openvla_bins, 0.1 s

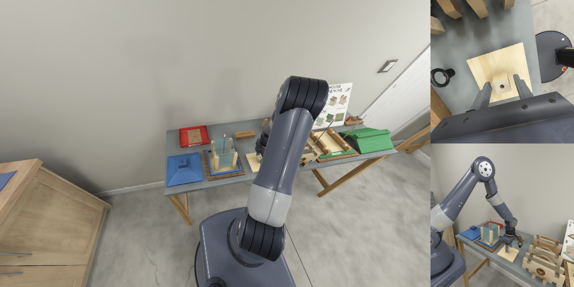R 266 86 850, 1 64 77, 19 75 -63, 50. Base. Head -12 50. Camera 756, 0 -64 -77

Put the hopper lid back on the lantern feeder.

128 129 129 128 128 128 117 128 128 128 128 128
